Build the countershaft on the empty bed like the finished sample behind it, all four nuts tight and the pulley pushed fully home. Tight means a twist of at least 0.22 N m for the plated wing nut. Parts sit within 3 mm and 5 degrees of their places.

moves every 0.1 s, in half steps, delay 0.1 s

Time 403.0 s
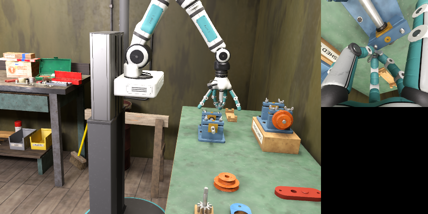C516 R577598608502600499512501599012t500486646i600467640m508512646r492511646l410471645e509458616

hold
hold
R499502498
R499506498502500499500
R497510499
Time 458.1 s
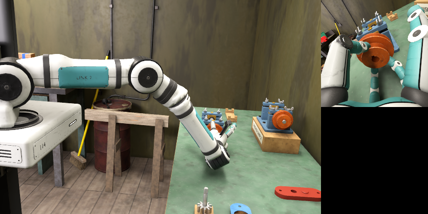C516 R562613553512503599518598495044t500474643i590471645m517527646r481526646l406470644e488536468

R498496508502498499500
R498496508
R498496511
R498496511503498501500
R498496511
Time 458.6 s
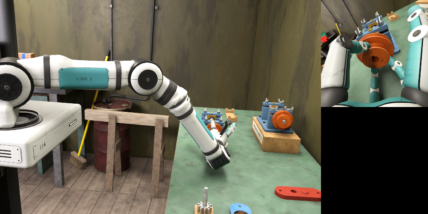C516 R562613554511502599519598496044t500474643i590471645m517527646r482527646l406470644e487538469

R499496513
R498496516
R498496516500498500500
R498496516497498499500
R498496516493502500500
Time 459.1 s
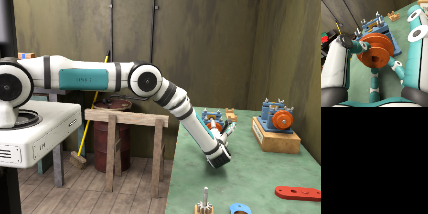C516 R562613557511503599518598496044t500474643i590471645m517527646r481526646l406470644e487539470

R498496516493502500500
R499496513496500501500
R498498511
R497498514
R498498516502500499500
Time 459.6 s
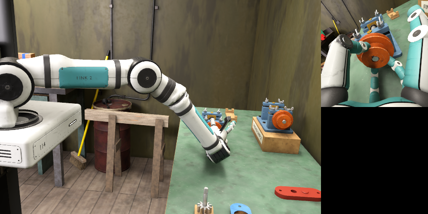C516 R562613560511507599518598491044t500474643i590471645m517527646r481526646l406470644e486537471

R497496514
R497496514502498499500
R499496517
R499496520
R497494521
